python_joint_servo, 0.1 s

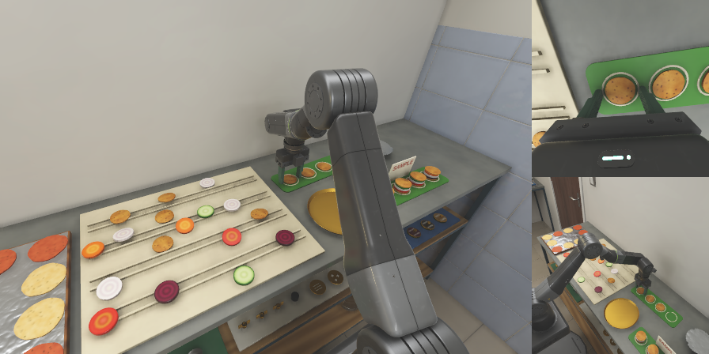R joints 13 56 58 0 66 -13, 670 -204 20, 0 0 -100, 0 -100 0, 67. Torso joints 411. Base. Camera 46 276 601, 69 -41 -60, -49 -87 3
arm.servo_j([0.221, 0.974, 1.008, -0.003, 1.158, -0.220])
arm.gripper.move(0.067)
torso.move(0.411)
base.move(0.000, 0.000, 0.000)

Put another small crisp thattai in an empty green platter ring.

arm.servo_j([0.220, 0.972, 1.006, -0.003, 1.162, -0.219])
